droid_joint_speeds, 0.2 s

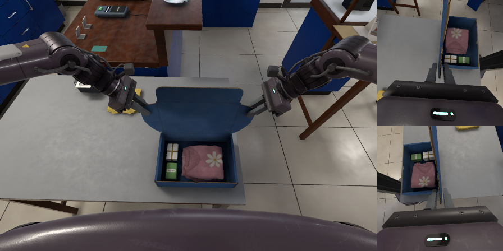R joints 108 62 -123 100 -47 32 -134, 493 -211 230, 1 58 -82, 100 -3 0, 15. L joints 102 54 -115 99 -47 29 -130, 501 145 231, -2 -58 -81, -100 3 0, 17. Torso joints 839. Base. Head 0 57. Camera 127 0 716, 54 0 -84, 0 -100 0

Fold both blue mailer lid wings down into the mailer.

[-0.01, -0.02, 0.00, -0.02, 0.00, 0.01, 0.00, 0.89, 0.00, -0.01, 0.00, -0.01, 0.00, 0.00, 0.01, 0.88, 0.000, 0.000, 0.000, 0.00, 0.00, 0.00]
